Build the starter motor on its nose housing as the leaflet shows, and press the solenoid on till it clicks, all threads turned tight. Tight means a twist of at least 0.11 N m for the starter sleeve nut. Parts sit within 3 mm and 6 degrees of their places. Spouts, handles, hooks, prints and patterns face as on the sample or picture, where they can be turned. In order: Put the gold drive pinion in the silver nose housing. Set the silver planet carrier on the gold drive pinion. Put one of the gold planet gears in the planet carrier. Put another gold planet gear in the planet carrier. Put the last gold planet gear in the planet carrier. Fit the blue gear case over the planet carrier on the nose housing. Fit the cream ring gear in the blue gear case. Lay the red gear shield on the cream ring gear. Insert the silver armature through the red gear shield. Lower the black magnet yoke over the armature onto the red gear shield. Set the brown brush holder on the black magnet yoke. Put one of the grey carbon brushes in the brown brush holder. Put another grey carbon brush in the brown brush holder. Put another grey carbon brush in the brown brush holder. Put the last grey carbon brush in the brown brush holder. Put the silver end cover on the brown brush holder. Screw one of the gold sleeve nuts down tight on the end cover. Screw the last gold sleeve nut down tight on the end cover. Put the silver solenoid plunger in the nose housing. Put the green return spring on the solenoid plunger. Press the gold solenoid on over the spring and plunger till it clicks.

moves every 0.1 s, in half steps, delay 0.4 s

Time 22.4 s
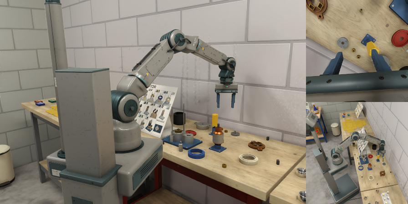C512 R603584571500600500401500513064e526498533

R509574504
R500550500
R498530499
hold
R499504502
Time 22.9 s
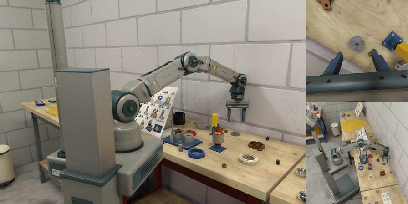C512 R613606573500600500401500513064e538519536

hold
hold
R500506500
R500514500
R500528500
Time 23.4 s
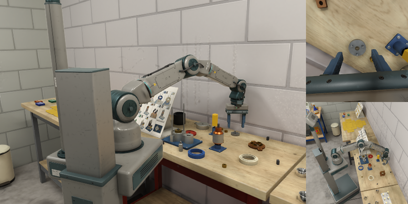C512 R613608573500600500401500513064e538520536

R500536500
R500538500
R499532502
R500522500
R498512499
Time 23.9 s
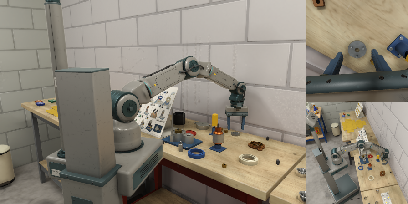C512 R613614573500600500401500513064e539523537

R498506499
hold
hold
hold
R500498500500500500460
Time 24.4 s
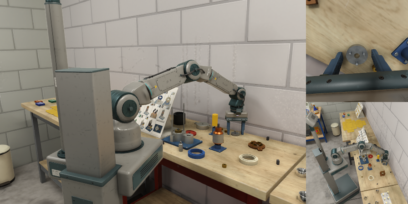C512 R613619573500600500401500513064e540526537

R500498500500500500460
R500500500500500500460
R500500500500500500490
R500498500500500500490
R500486500500500500490
R500470500
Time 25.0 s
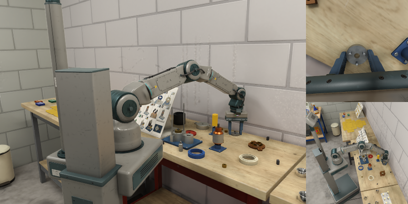C512 R612619573500600500401500513046e540526537

R500442500
R500418500
R492400497
R481394497
R463396494
R443404491499502502500e443412495
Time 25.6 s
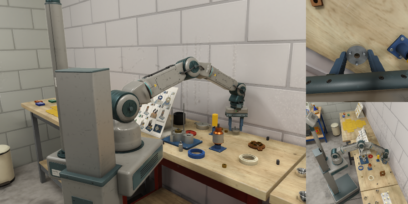C512 R612605573500600500401500513046e538520536

R428416488
R420424487500502500500
R415430484500502500500
R410436483
R405442484499502502500
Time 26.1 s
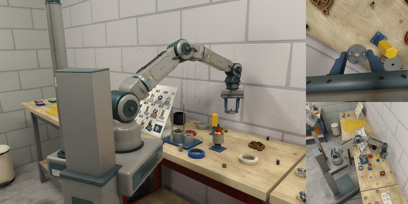C512 R601583571500600500401500514046e526498534

R400448484
R399454482499502502500
R397460481
R396468483500504500500
R394476482
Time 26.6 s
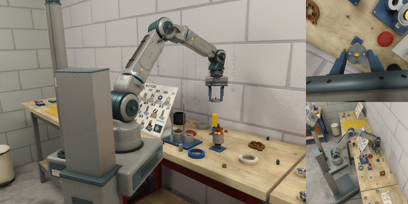C512 R574565566500600501401500516046e506476526

R391490482
R394506482499502502500
R405534484
R421562485499502502500
R448588491
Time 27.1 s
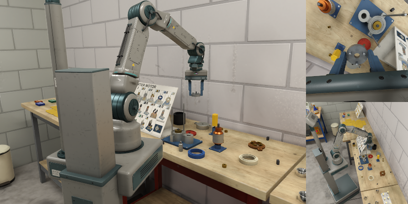C512 R546560561501600501402500518046e487463512

R473602497
R491606499
R498602499
R501588498
R501570498
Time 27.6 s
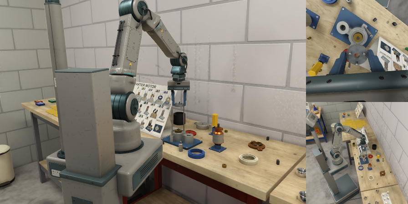C512 R531580559500600500402500519046e483462512

R500546500
R500528500e507512522
hold
hold
hold
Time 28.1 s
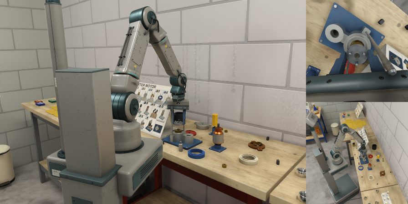C512 R531599559500600500402500520046e491470525

hold
R500500500
R500504500
R500508500
R500510500
R500510500
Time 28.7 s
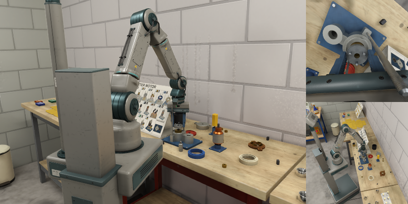C512 R531600559500600500402500519046e491470526

R500510500
R500510500
R498510499
R500510500
hold
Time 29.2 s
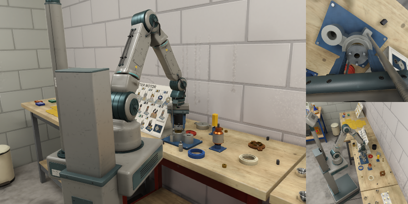C512 R531603559500600500402500519046e493472528

hold
R500500500
hold
R500500500
hold
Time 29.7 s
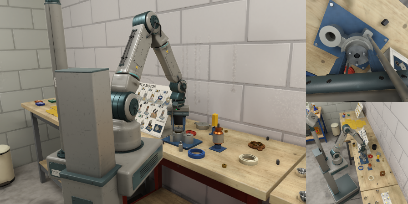C512 R531604559500600500402500519046e493472529

R500500500500500500510
R500500500500500500508
hold
hold
hold
hold
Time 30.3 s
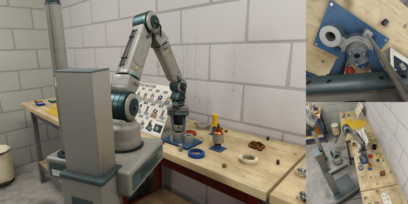C512 R531604559500600500402500519055e493472529

R500490500
R500474500
R500446500
R500422500
R500404500
R500396500
R500396500
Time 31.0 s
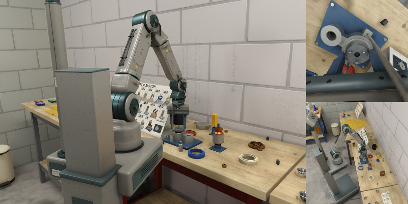C512 R531599559500600500402500519054e491470526

R501400498
R502416497500502500500
R506436492
R516466470497502501500
R528492447497502501500
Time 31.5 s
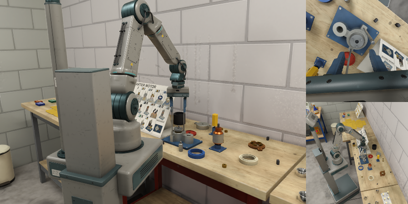C512 R531572559500600500402500519054e481461509

R539518425497504501500
R544538414497504501500
R545548412497504501500
R545552415497504501500
R542554415497506501500
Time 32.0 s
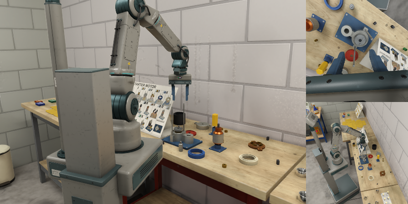C512 R536565548500600499402500522054e480458502

R542556415497506501500
R542556415496504499500
R541558417496504499500
R540560419497504501500
R541560417497504501500
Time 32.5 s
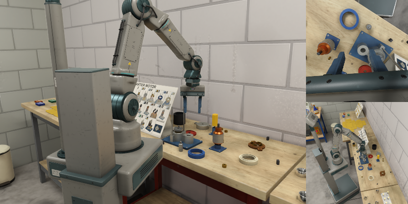C512 R548579526499600497403500526054e489461504

R541560417497504501500
R542558420497506501500
R541558421
R537556426497504501500e570540492
R531548436
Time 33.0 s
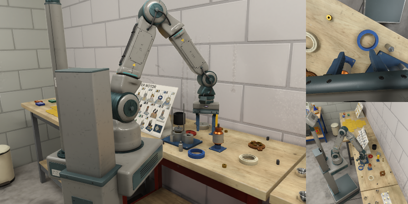C512 R559595503498600494404500530054e506467507

R525538452498502499500
R516524465498502499500
R510514478498502499500
R504506491
hold
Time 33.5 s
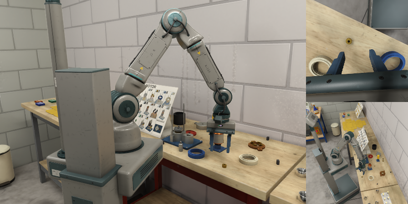C512 R568608486497600493406500533054e523477503

R500500500
hold
R500502500500500500478
R500510500
R500520500
R502530501
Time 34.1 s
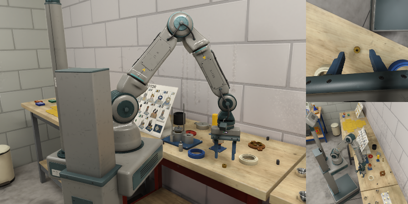C512 R569610483497600492406500534054e525478502

R500536500
R500530500
R500518500
R500508500
R500502500
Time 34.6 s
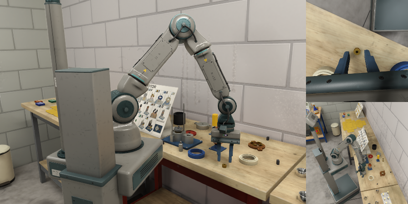C512 R570616483497600492406500533032e530482502

hold
hold
R500500500500500500467
hold
hold
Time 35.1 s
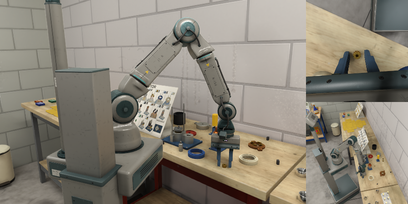C512 R570619483497600492406500534032e531483502

hold
R500494500
R500482500
R494462508
R488442521
R477428538
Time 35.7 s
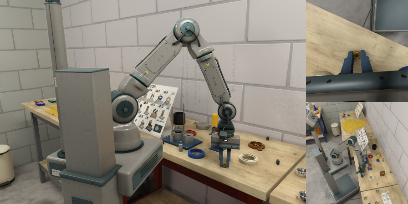C512 R570618483497600492406500534015e531483502

R469424554
R463428566
R458434573
R459436576
R456438576
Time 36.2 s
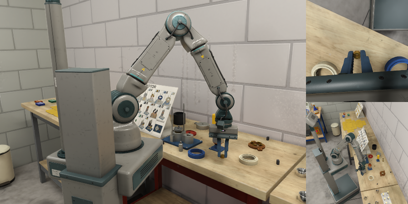C512 R566605488498600492406501534015e517473505

R455442578
R455444581
R455446581
R454448582
R453450584
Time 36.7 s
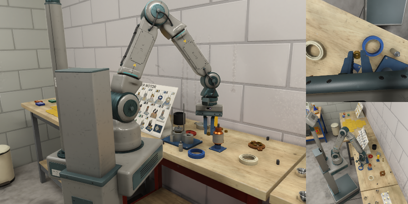C512 R555588508498600492406500534015e496464507

R453452584
R453454584
R452458586
R450464585
R451474583500500500500
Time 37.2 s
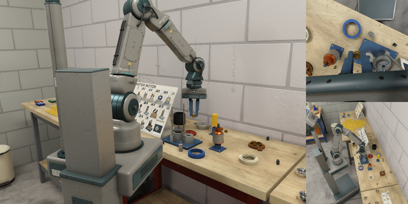C512 R543574530497600492406500534015e483459503

R459490571
R469512554e493508536
R483542532e500512543
R493570514
R499590502
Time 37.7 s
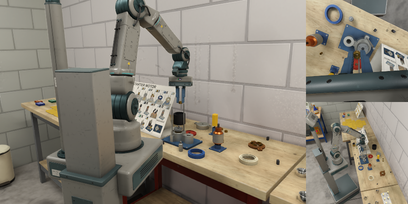C512 R529564554498600492406501534015e479459506

R501598498
R501590498
R500576500
R500554500
R498536499
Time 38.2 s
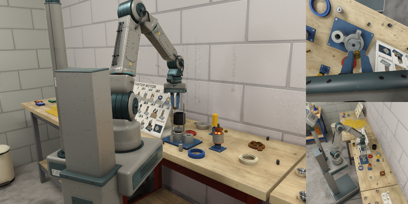C512 R527583558497600492406500534015e482464520

R500518500
R501506498
hold
hold
hold
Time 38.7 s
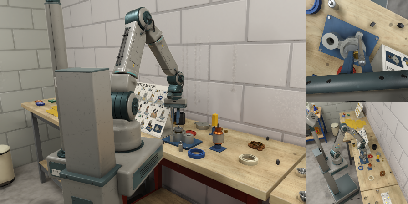C512 R527596558497600492406500534015e486470528

R500502500
R499506502
R499508502
R500508500
R501510498
R500510500
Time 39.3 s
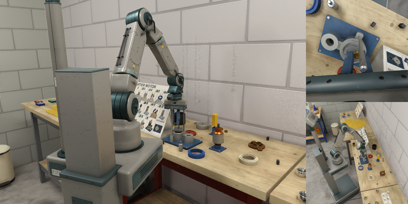C512 R527597558497600492406500534015e486470528

R500510500
R500508500
R500508500
R500510500
R500508500
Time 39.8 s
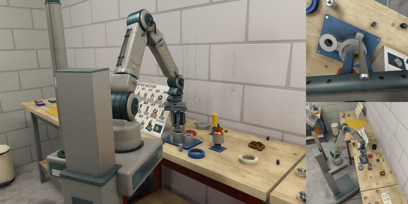C512 R527600558497600492406500534015e487471530

hold
hold
R500502500500500500510
R500502500500500500506
hold
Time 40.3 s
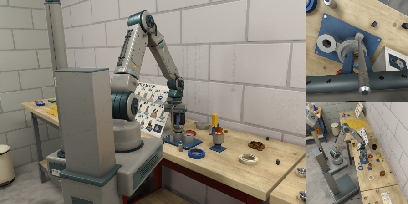C512 R527601558497600492406500533015e488472531

hold
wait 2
R500486500
R500470500
R500444500
R500422500
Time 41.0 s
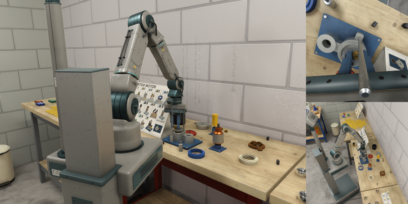C512 R527602558497600492406500533021e488472531

R500404500
R503396499
R511392505
R524398511500500500500
R547418524504500498500
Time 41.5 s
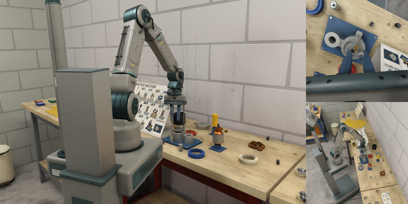C512 R527585558498600492406500534021e483465520

R572444536507500497500
R590476546508500498500
R597502549508500498500
R597522549509500497500e550542562
R596534548511500495500e554546560
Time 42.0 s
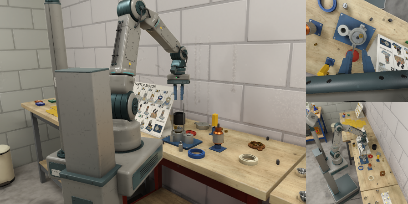C512 R539561564499600496406500533021e481461512

R594542546511500495500e560550555
R592548545509500497500
R590554546509500497500
R585558545509500497500
R585562542509500497500
